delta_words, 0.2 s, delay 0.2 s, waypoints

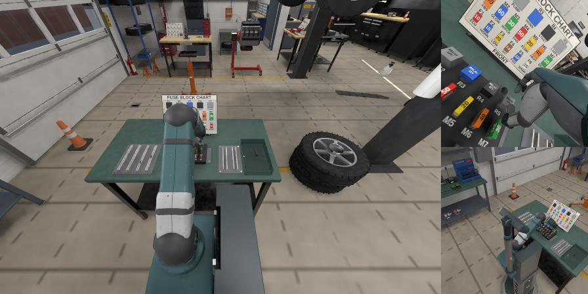R -136 727 738, 0 100 0, 0 0 100, 18, tips 17 22 107, 18 69 108, 6 40 64. Base. Head -90 47. Camera 817, 0 73 69, 100 0 0

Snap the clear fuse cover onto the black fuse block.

R up 27 tipaway 0 open 1t500501499i499503500m500503509 B500500500
